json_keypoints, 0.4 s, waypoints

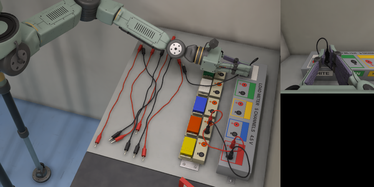R 998 61 89, 95 -32 -7, -32 -95 0, 12. Base. Camera 621 -873 1084, 1 64 -77, 100 -2 -1
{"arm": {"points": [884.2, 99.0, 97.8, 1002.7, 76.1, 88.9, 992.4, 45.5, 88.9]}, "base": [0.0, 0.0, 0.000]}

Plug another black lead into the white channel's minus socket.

{"arm": {"points": [885.1, 99.4, 73.0, 1002.6, 73.6, 62.7, 994.1, 48.6, 62.7]}, "base": [0.1, 0.0, 0.000]}
